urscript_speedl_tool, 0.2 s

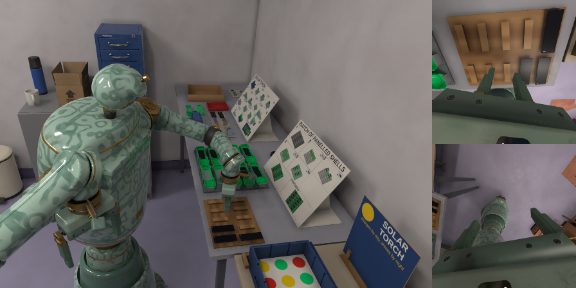R -246 578 502, 1 100 0, -64 1 -77, 110. L 90 816 929, 1 100 1, -10 1 -99, 40. Base. Camera 895, 3 51 86, 100 -6 0

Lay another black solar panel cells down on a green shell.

speedl(in_tool([0.000, 0.000, 0.000, 0.00, 0.00, 0.00]), a=5) # right
rq_move(0) # right
speedl(in_tool([-0.049, 0.184, 0.032, -0.01, 0.02, -0.80]), a=5) # left
rq_move(162) # left
set_base([0.000, 0.000, 0.00])
